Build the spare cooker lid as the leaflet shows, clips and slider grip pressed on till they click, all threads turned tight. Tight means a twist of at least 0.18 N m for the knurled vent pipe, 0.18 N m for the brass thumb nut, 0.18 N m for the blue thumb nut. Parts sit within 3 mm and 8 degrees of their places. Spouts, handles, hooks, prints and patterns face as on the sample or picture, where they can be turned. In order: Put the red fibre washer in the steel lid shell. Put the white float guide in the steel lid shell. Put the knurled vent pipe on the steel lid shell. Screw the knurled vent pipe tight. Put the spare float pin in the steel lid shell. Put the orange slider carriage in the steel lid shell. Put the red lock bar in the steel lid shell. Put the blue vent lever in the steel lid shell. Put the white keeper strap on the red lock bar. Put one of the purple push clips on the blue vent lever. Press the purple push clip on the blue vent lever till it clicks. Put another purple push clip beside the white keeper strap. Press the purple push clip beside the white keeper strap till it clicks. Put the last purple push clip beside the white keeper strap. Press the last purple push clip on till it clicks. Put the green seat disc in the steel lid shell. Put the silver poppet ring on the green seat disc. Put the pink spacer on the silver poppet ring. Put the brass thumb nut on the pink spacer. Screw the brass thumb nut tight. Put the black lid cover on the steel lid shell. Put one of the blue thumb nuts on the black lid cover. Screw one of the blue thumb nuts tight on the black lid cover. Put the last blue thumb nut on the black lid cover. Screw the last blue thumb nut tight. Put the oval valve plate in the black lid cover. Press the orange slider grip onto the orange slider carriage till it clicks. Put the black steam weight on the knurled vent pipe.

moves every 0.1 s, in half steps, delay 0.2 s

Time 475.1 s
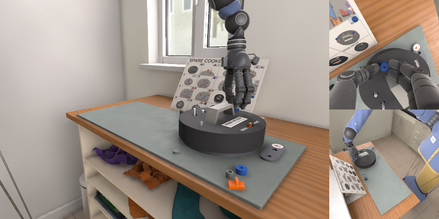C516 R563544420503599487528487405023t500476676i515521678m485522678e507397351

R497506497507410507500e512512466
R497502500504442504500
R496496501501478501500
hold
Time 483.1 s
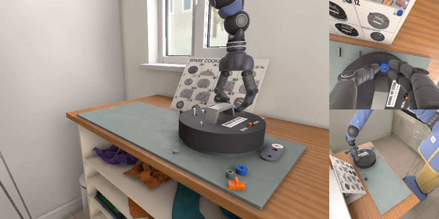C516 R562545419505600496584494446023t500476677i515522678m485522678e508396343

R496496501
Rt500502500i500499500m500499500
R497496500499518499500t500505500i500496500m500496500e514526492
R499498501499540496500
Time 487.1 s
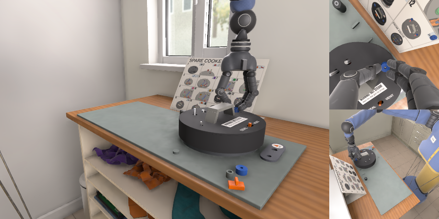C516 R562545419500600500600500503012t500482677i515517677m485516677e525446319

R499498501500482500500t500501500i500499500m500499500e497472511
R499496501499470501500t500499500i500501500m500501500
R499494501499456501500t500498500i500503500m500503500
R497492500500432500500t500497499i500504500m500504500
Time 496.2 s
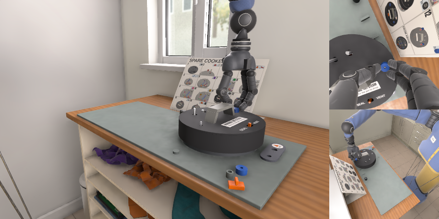C516 R562545419500600500594501535017t500480676i515519678m485518678e524440320

R497492500500402500500e497480508
R499496501500404500500e497478511
R499496501501404499500
R500498500504404499500
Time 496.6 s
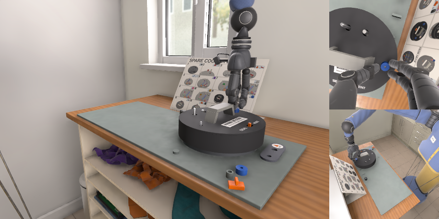C516 R562544419499600500549501587022t500477676i515522678m485521678e524436320

R500498497506404500500e497488491
R500496500507404502500
R500496500508406503500e497486497
R500496500508408506500
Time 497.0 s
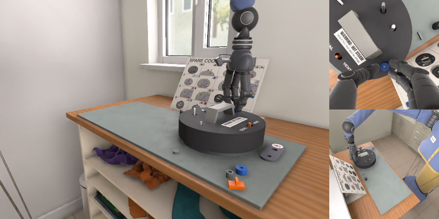C516 R563544418499600502479498598022t500477676i515522678m485522678e523432319

R501494501507408507500
R500496503507408507500e496482534
R498496504504410507500
R498494504503412506500
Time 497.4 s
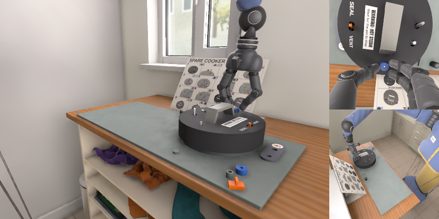C516 R563544418492600505421490561022t500477676i515522678m485522678e522428320

R498498507500410506500
R498502504498406504500e485472580
R497504506499400501500
R496506504500398500500
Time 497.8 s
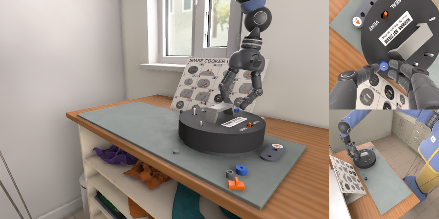C516 R564544419484599500401484497022t500477676i515522678m485522678e520422331

R494504503499426499500
R496500501499468499500
hold
Rt500499501
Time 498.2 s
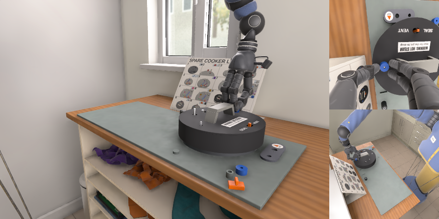C516 R563545420487599489425483436022t500477676i515522678m485522678e516415344

R497498500500502500500t500500501i500499500m500499500
R497498500500518500500t500504500i500496500m500495500e503510497
R499498499500540500500t500504500
R499498496500566500500t500499500i500496500m500495500
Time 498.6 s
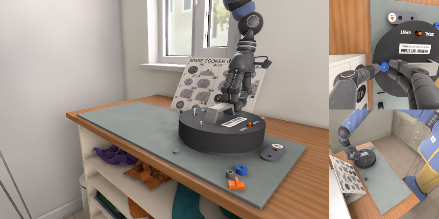C516 R563545420488599489427483434022t500478676i515522678m485522678e516415344

R497500494500588500500t500499500i500496500m500495500
R497498494501596499500i500496500m500495500
R496498496502596496500i500501500m500495500e517542437
R494498497499592493500m500495500
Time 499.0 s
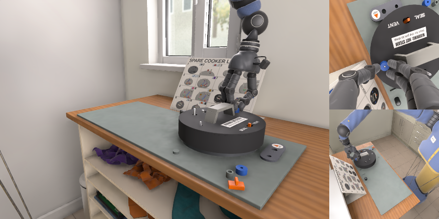C516 R564545419485599495405484473016t500479676i515517678m485516678e519420336

R493500498497590491500t500503499i500499500m500498499
R494500500496590493500t500505498i500496499m500497498
R496500498496590493500t500507498i500495499m500497498
R493500498494592494500t500507498i500496499m500496498
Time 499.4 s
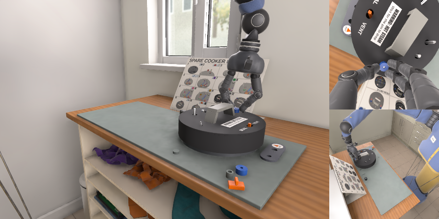C516 R563545419490599504409489541015t500478677i515517678m485513679e522427323

R492498500493594496500t500507498i500495499
R493500501492594497500m500495498
R494500503492594497500
R494498503493596498500e504520518
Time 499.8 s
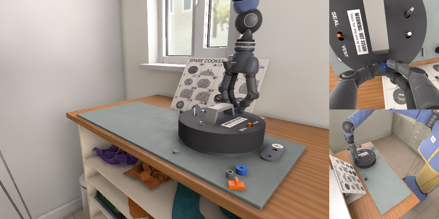C516 R563545418497600504456495590013t500479676i515515678m485514678e523433318

R494498503494596500500
R496498501496598501500
R496498501499598501500e504528504
R494500503500598500500t500505498i500499499m500497499
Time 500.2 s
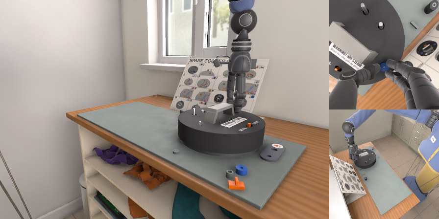C516 R563545419500600500525500597013t500479677i515515678m485513677e524438320

R496500501500598500500e503524500
R497502503500596500500
R496502504501596499500
R496502504501580499500i500502501m500495499e503518503
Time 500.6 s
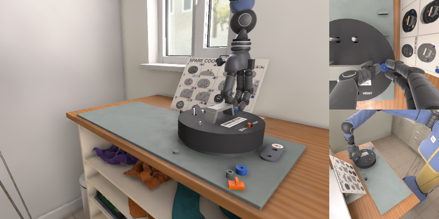C516 R562545419499600500583501555010t500481676i515512676m485514678e524442320

R496502501500544500500
Ri500501501m500495499
hold
hold
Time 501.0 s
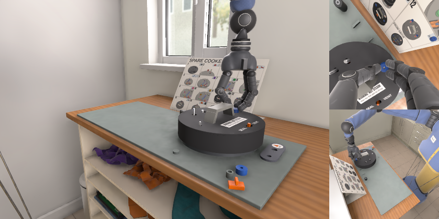C516 R562545419500600500600500504011t500481675i515513677m485515678e525445319

R497496500500500500500
hold
Rt500502500i500499500
Rm500497499
Ri500498500
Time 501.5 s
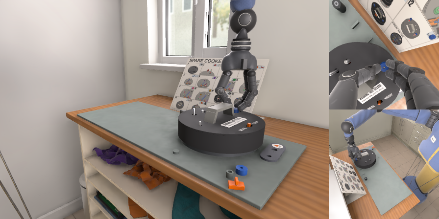C516 R562545419500600500600500503010t500481675i515513677m485514678e525445319

Rt500503499i500498499
Rm500496499
R497498500
Rm500497499
R496500501500492500500t500501500i500499500m500499500
R496502501500484500500t500499500i500501500m500501500e498488504
R496500501500470500500t500498500i500502500m500503500e495462510
R496496501500456500500t500496500i500504500m500504500e493446515
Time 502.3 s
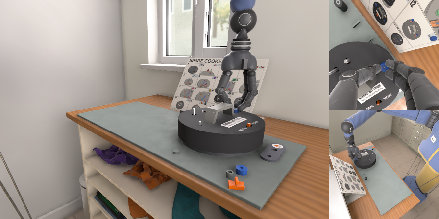C516 R562545419500600500600500507010t500481676i515513677m485514678e525445319

R496494498500434500500t500496500i500504500m500505500e493452513
R496492498500414500500
R497490497500404500500t500501500m500503500e495476510
R499490499500402500500t500501500i500503500m500505500e494472511
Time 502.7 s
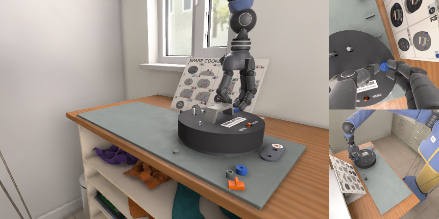C516 R562545418499600500589501545017t500477676i515517677m485517678e523434321

R497492500500402500500i500504501m500504500e495478513
R499494501501402499500t500499501e496480507
R499498499501402499500m500501500
R499500499501400499500e494478506
